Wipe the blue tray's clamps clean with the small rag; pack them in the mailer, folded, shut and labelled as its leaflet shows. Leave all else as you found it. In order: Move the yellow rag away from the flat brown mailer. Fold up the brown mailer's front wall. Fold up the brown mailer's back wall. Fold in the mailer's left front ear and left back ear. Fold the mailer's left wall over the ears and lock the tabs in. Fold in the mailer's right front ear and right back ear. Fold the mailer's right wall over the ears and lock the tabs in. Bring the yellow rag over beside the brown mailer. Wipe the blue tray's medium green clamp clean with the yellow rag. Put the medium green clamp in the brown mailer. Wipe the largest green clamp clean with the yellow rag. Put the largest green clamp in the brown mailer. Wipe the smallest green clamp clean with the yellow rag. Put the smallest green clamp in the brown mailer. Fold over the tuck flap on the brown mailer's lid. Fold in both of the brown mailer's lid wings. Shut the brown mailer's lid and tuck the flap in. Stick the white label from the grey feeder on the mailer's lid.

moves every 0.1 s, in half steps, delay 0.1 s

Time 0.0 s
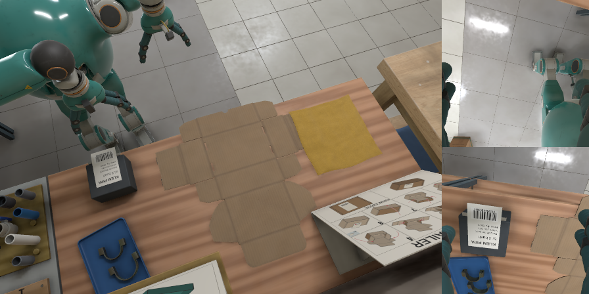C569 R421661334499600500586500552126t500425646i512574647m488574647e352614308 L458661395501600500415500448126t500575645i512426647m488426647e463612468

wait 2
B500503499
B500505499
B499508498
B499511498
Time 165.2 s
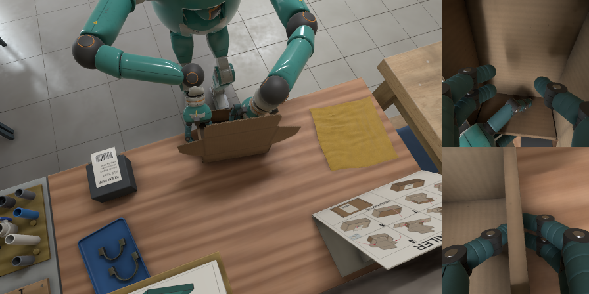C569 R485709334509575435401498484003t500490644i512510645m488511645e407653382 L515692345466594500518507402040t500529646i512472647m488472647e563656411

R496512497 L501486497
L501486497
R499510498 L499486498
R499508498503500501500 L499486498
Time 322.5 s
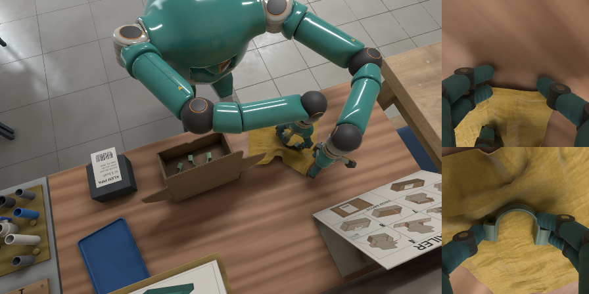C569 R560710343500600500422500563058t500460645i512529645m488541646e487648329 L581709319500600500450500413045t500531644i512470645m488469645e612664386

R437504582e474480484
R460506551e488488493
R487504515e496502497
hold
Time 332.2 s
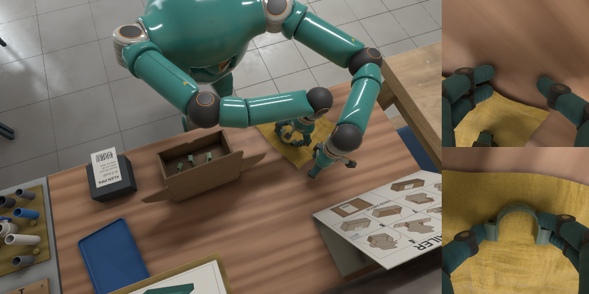C569 R559709346491600499423494563058t500461645i512530646m488542647e491647333 L582709319500600500450500413045t500531644i512470645m488468645e612664386

R453504568
R481504529
R498504505502500504500
hold
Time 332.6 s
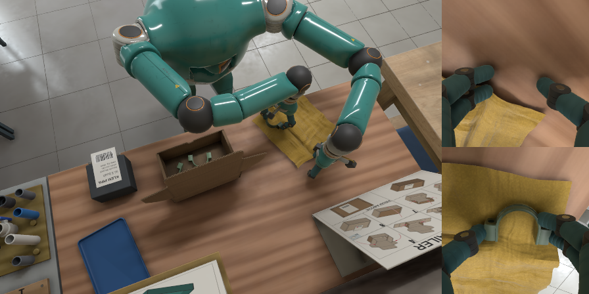C569 R549709360492600498423495564058t500461645i512530646m488542647e487645329 L582709319500600500450500413045t500532644i512470645m488468645e612664386

hold
hold
hold
hold
hold
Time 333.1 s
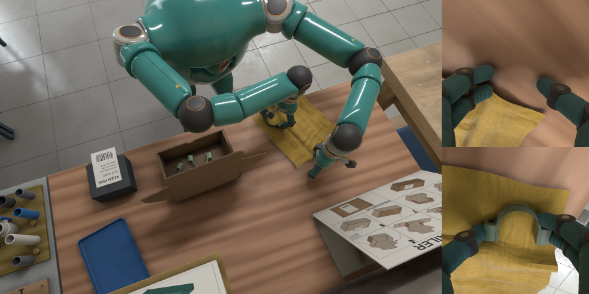C569 R548709360491600498423494564058t500461645i512530646m488542647e487645329 L582709319500600500450500413045t500532644i512470645m488468645e612664386

hold
hold
hold
L504508498
L503490501
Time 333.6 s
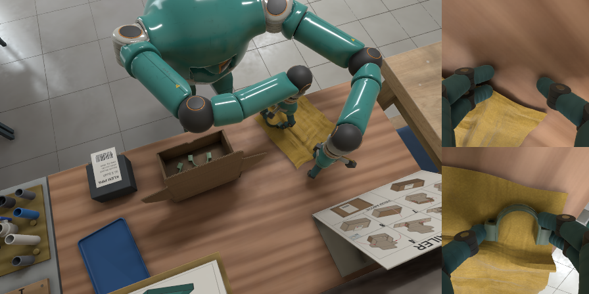C569 R548709360491600499423494564058t500461645i512530646m488543647e487645329 L582709319500600500450500413045t500532645i512470646m488469645e612664386

Rt500533490i500481495m500470494 L507474514
L512466534t500507501i500492501m500493501
L519478553
L524494564t500505500i500494500m500495500
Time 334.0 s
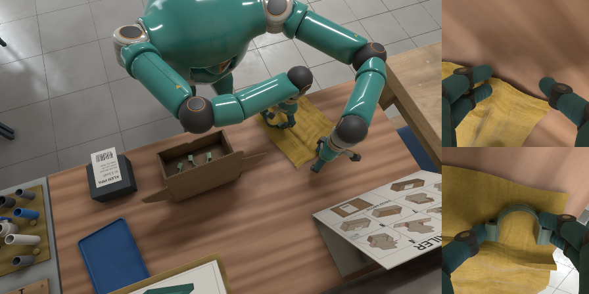C569 R549709360490600499423493563058t500462645i512531646m488543647e487645329 L584704324500600500450500413054t500536646i512466647m488465647e614661389

L528500566
L526500567
L526502567
L524504564
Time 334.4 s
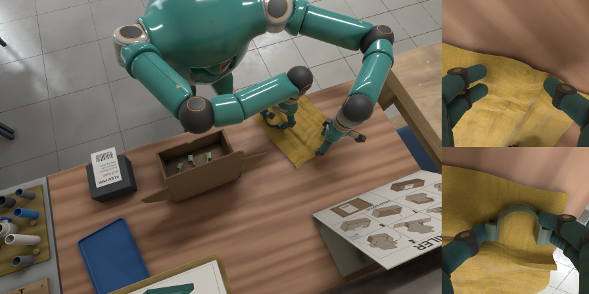C569 R549709360490600499423493563058t500462645i512531646m488543647e487645329 L589704338500600499450499413060t500539645i512462647m488462647e621659403

L517514543
L509526522
L504530507
L501526502
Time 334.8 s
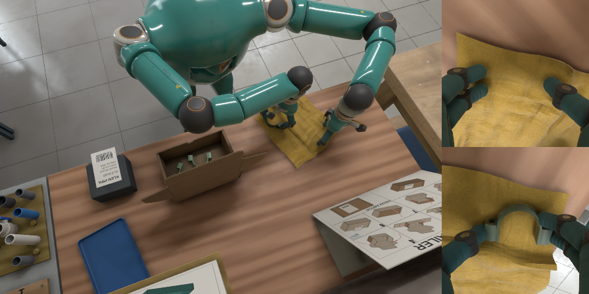C569 R549709360490600499423493563058t500462645i512531646m488543647e487645329 L593707347500600500450499413060t500539645i512462647m488462647e624657414

L500516500
L500512500
hold
Lm500499501
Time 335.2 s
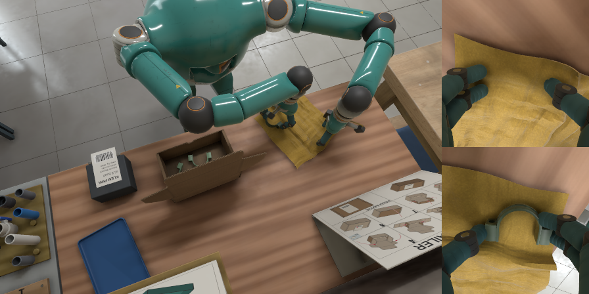C569 R549709360490600499423493563058t500462645i512531646m488543647e487645329 L593709347500600500450500413060t500539645i512462646m488463646e624657414

R502500499500500500500
R501486497501500493500 L499512498i500499501
R501470497503500488500 L500512496
R502466495503500488500 L498512487m500499501
R505474491502500490500 L498512477i500500501
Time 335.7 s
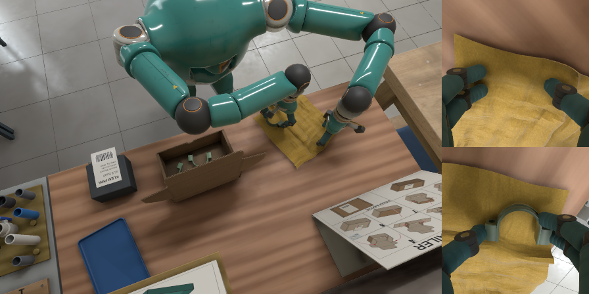C569 R549705360497600500423498563058t500462645i512531646m488543647e483643327 L593709346500600500450501413061t500539645i512461646m488461647e624658413

R508488485 L497512466
R512496483 L495512458t500499500i500501500m500501500
R514498482 L496512455t500496500i500504500m500504500
R511498481 L496512455t500492499i500508499m500507499
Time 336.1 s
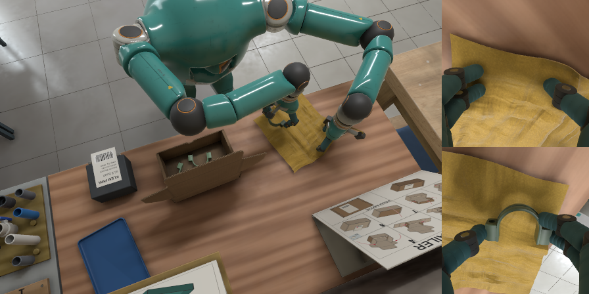C569 R550702357500600500423500563058t500462645i512531646m488543647e482643326 L592709340500600501450501413063t500539645i512458647m488459647e622660407

R511500481 L496512455t500491499i500510499m500509499
R511500481 L494512456i500508500
R512500483 L494512456t500498500m500506500
R510498484 L494510456i500504501
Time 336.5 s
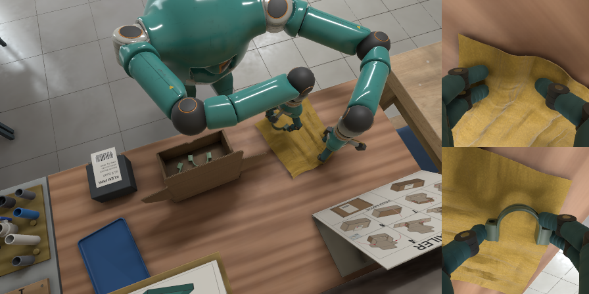C569 R552702354500600500423500564058t500462645i512531646m488543647e483643327 L591709331500600501450501413047t500529644i512465645m488465646e619662399

R509498482 L496510455t500501501m500503501
R511498481499500498500 L496512455
R510500484 L496512460t500502501
R509500487 L495512467
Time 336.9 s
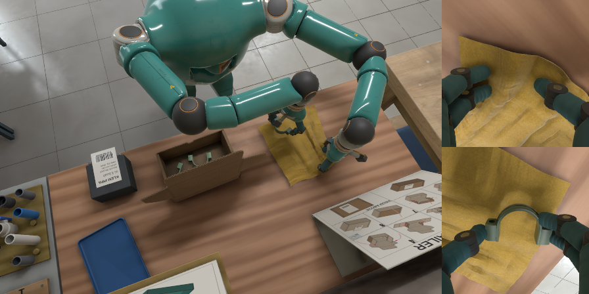C569 R555701350500600500423500563058t500462645i512531646m488543647e484643327 L590709321500600500450500413045t500528645i512467646m488467646e614664390

R506500490 L496512478
hold
Li500501501
hold
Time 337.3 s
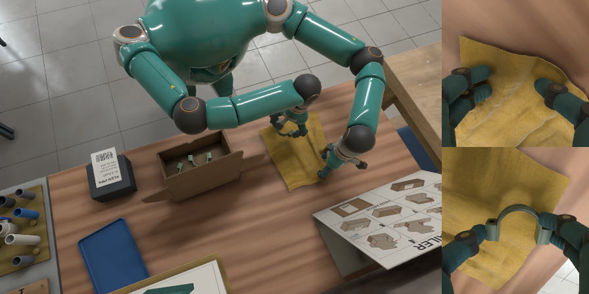C569 R556701348500600500423500563058t500462645i512531646m488543647e484643328 L589709318500600500450500413045t500529645i512467646m488467646e613664387

Lm500501500
hold
hold
R500500500
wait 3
R495518462501492502500 L501522497
R495532431501484502500 L501530497
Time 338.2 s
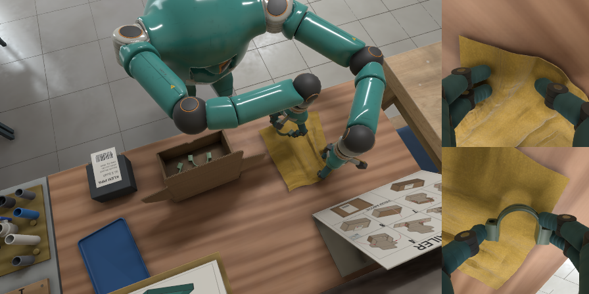C569 R556701348501600500423501564058t500462645i512531646m488543647e484643327 L589709318500600500450500413045t500529645i512467646m488467646e613664387

R526534430501482502500 L501532497
R558528445500482500500 Lm500501501
R544528472
R511526495
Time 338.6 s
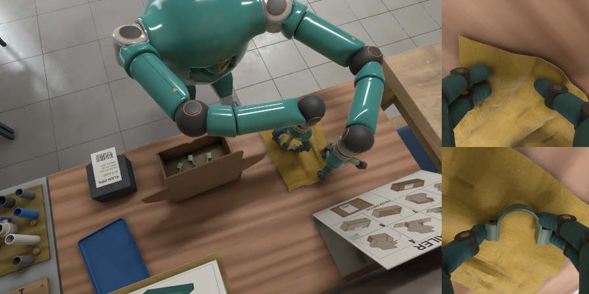C569 R560707335500600501415499553058t500462645i512531646m488543647e487648329 L589709318501600500450500413046t500529645i512466646m488467646e613664387

R483516511
R463510520
R452510525
R448510530e460488473
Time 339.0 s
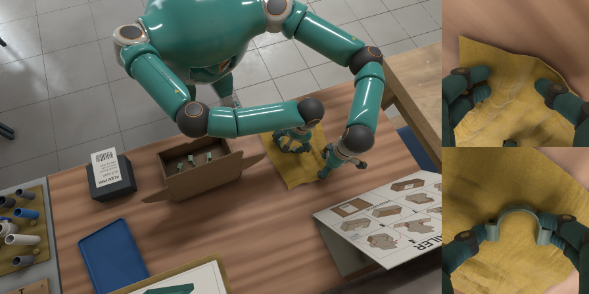C569 R558710337500600500415500552058t500462645i512530646m488543647e484649327 L589709318501600500450500413046t500529645i512466646m488467646e613664387

R445510533e461492475
R446508535502498504500e468494480
R466494521
R498480501
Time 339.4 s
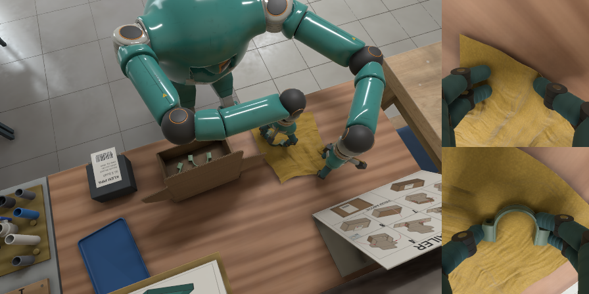C569 R547710343501600499415501552058t500459645i512528645m488540646e476647321 L589709318501600500450500414044t500528644i512467646m488467646e613664387

R533476482
R560484464
R576504454
R574518455
